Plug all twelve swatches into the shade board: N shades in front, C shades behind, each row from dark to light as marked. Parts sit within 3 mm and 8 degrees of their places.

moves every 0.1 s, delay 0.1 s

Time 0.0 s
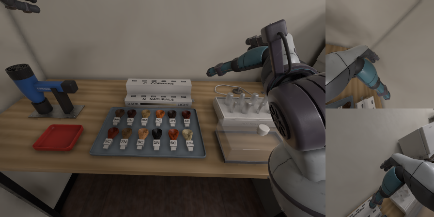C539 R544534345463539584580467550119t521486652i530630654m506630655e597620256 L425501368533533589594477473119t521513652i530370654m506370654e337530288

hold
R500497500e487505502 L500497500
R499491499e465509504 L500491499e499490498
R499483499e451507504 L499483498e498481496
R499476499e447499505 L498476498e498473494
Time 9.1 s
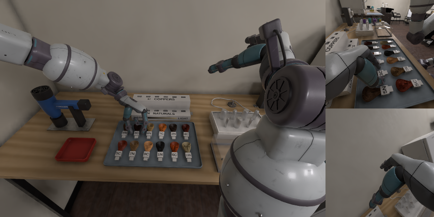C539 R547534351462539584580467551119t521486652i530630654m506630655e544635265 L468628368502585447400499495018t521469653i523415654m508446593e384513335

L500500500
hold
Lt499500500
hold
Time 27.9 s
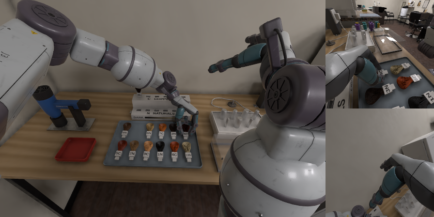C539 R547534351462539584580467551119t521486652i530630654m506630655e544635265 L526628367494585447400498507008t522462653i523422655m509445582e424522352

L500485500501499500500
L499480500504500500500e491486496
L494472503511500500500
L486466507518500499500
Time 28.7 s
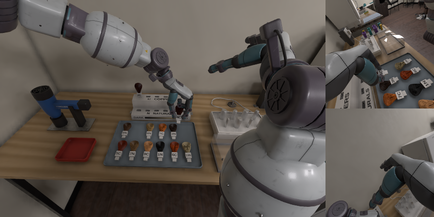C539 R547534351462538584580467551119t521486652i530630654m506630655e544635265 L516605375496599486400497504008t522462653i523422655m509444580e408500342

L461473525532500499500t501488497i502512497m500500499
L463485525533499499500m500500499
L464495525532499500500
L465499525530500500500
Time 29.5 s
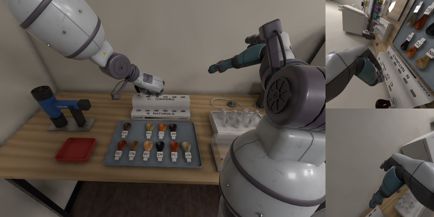C539 R547534351462538584580468550119t521486652i530630654m506630655e544635265 L486594399499574567400499500008t521462653i524423655m509444579e407462319

L477505524523499500500e489518512
L485506522517499501500e482525513
L493508519509499501500e480526511
L498508515t502491498i501507498e484522508
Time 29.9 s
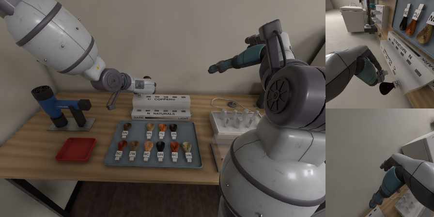C539 R547534351462539584580467551119t521486652i530630654m506630655e544635264 L478595409498553585400499499008t521462653i524423655m509444579e403469322

L500507511501500500500t502495499i500504499e489518507
L500506506e490513505
L500504503m500500501e491511503
Le490509501
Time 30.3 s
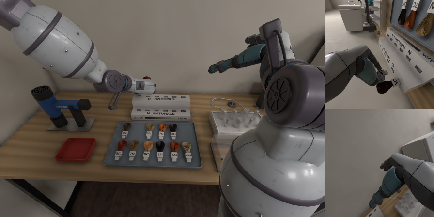C539 R547534351462539584580467551119t521486652i530630654m506630655e544635265 L478597413498552586400498498009t522462653i523422655m509444579e397476325

L500502500
Le493505500
hold
hold
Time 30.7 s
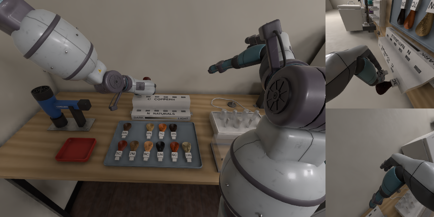C539 R547534351462539584580467551119t521486652i530630654m506630655e544635264 L478598413498552586400498498009t522462653i523422655m509444580e394479325

L500504500500501499500
L501507501500501497500
L500509501
L501507501500500497500
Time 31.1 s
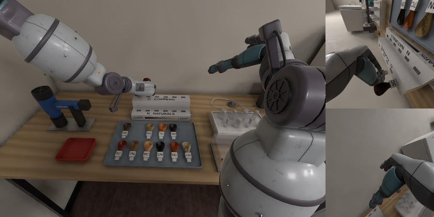C539 R547534351462539584580467551119t521486652i530630654m506630655e544635264 L478600413500552585400501499009t522462653i523422655m509444580e391482326

L502504501
L501503500500501499500
hold
hold
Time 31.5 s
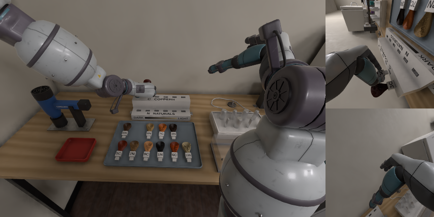C539 R547534351462539584580467551119t521486652i530630654m506630655e544635264 L478602413501552585400503500009t522462653i523422655m509444580e389486327

hold
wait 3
L499501500499499500500t500496499i501504498m500501502
L499503500
L500503500
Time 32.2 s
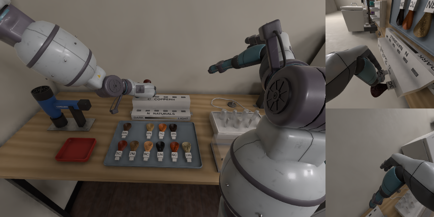C539 R547534351462539584580467551119t521486652i530630654m506630655e544635264 L478602413501552585400503499009t522462653i523422655m509445580e389486327

L500503500i500504499m500500501
L500502501t500496499m500500501
L500502500
L500502500
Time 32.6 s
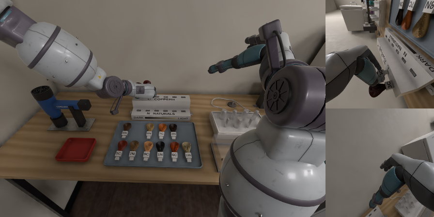C539 R547534351462539584580467551119t521486652i530630654m506630655e544635264 L478603414501553585400503499009t522462653i523422654m509445582e389487327

L500502500
hold
L500501500
L500502500e503499501
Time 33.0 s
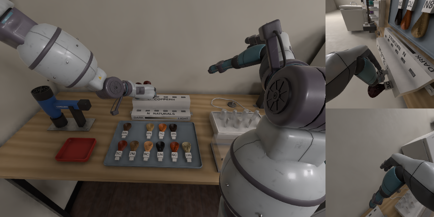C539 R547534351462539584580467551119t521486652i530630654m506630655e544635264 L478604414501553585400503499009t522462653i523422654m509445582e389488328

hold
hold
hold
hold
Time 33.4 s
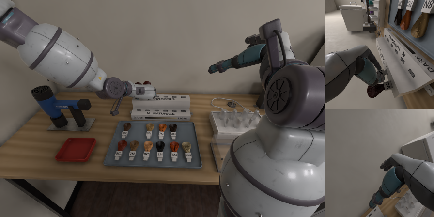C539 R547534351462539584580467551119t521486652i530630654m506630655e544635265 L478604414501553585400503499008t522462653i523422654m509445582e390487328

L500502500500499500500t500495499i501505499m500500501
L500504500m499500500
L500505500499499500500m500500499
L500506501498498501500t501495499i501506499
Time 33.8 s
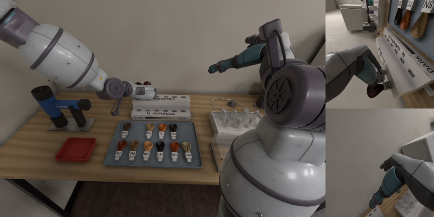C539 R547534351462539584580467551119t521486652i530630654m506630655e544635265 L478605414500553585400503498008t521462653i524422654m509445583e391487328

L500507501t502494498i501508498m500499498
L500507501t502493498i501509498m500499498
L500506501499499500500t502491498i501510497m500499498
L499506501499498500500t503490498i502511497e501503502
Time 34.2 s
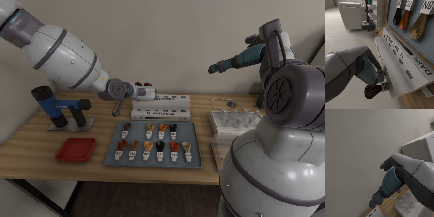C539 R547534351462539584580467550119t521486652i530630654m506630655e544635265 L478607414498554584400502497008t521461653i523422654m509444581e393487330

Lt503489497i502512496m500500499e500504502
Li502512497
Lm500500499
hold
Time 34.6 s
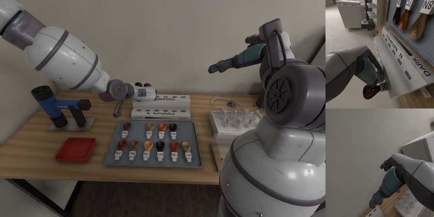C539 R547534351462539584580467550119t521486652i530630654m506630655e544635265 L479608414497554584400502495008t521461653i524423654m509444579e393488330

hold
L499502501t501494499i501506499
L499501501t500499500i500500499
Lt500501500i500499500
hold
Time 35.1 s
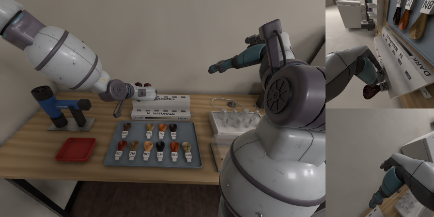C539 R547534351462539584580467551119t521486652i530630654m506630655e544635265 L479608414497554584400502495009t521462653i523422655m509444579e393488330

Lt500501500i500499500
L500499500t500502500
L501496496t500505500i499496500m500500501
L502492492499500500500t500505500i499494500m500501506
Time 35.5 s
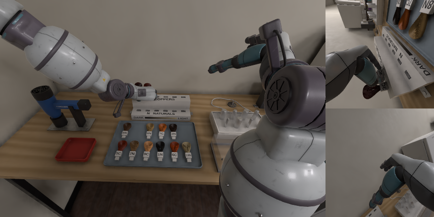C539 R547534351462539584580467551119t521486652i530630654m506630655e544635264 L478608414497555584400502495012t521464653i523420654m509444579e393488330

L502489488498500500500i499496500m500500507
L501488485496500501500t501502500m500500507
L496492480491501501500m500500504
L490496477485501501500m500500503
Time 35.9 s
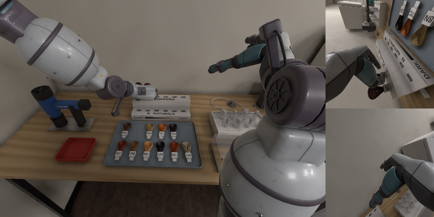C539 R547534351462539584580467551119t521486652i530630654m506630655e544635264 L479604408497558581400501495018t521468653i522415655m509445586e393483327

L485499471478501501500m500500503
L482499466474501501500
L480499461472502501500m500500503
L479500459471502502500
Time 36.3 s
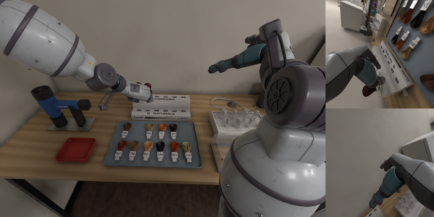C539 R547534351462538584580467551119t521486652i530630654m506630655e544635264 L473604394498580560400499497019t522469653i522415655m509445590e385477318

L479501460470502502500m499500502
L480502462470502502500e485504490
L480504463470502502500m500501502
L479506463470501502500m500501501
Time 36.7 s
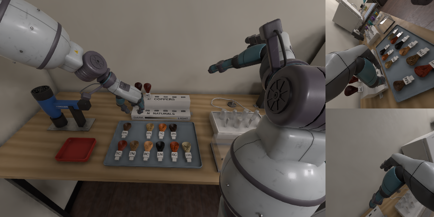C539 R547534351462538584580467551119t521486652i530630654m506630655e544635265 L464605375498597523400497502018t522469653i522415655m508445592e377476311

L478507462470501502500
L478509461470502502500
L478511463470502502500
L480513467471502502500
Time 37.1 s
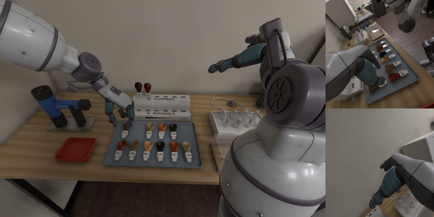C539 R547534351462539584580467551119t521486652i530630654m506630655e544635265 L456608357496598481400497506018t522469653i522415655m508446593e374480312

L484514473475501501500
L488514480479501501500
L493515486486501501500
L498515491493501501500
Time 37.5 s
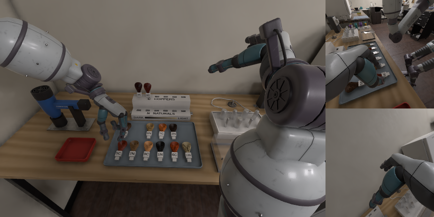C539 R547534351463539584580467551119t521486652i530630654m506630655e544635265 L450613345494587451400498509018t522469653i522415655m508446593e375488318

L501512495
L502507497
L502504499
L501501500
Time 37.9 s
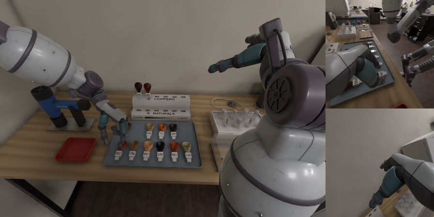C539 R547534351462539584580467551119t521486652i530630654m506630655e544635265 L450618343493585448400498509018t522469653i522415655m508446593e377491321

hold
hold
L504503498
L507506495499499500500
L508509495
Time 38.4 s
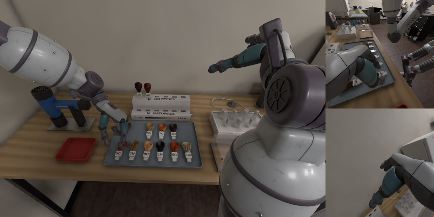C539 R547534351462539584580467551119t521486652i530630654m506630655e544635265 L451618343493585448400498509018t522469653i522415655m508446593e377492322

L506509496
L504509498
L501509499
L500509500
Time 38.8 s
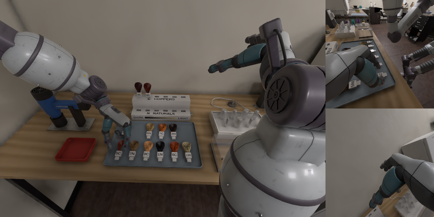C539 R547534351462539584580467551119t521486652i530630654m506630655e544635265 L453622341494585447400498509018t522469653i522415655m508446593e379494324

L500508500
L500505500
L500503500
hold
